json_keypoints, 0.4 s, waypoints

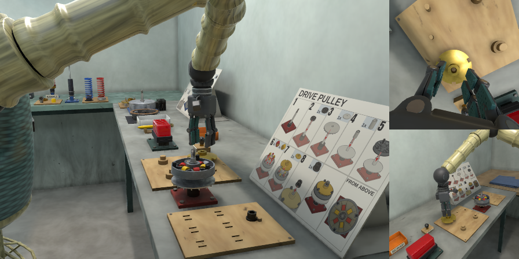R 702 4 882, 0 -1 -100, -48 88 -1, 47. Camera 122 -948 1186, 49 84 -23, 87 -50 0
{"arm": {"points": [701.7, 5.0, 1002.1, 717.9, -25.0, 882.4, 686.2, 33.5, 881.9]}}

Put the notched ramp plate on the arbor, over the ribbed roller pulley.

{"arm": {"points": [699.6, 1.9, 972.5, 715.9, -28.0, 852.8, 683.7, 30.2, 852.3]}}
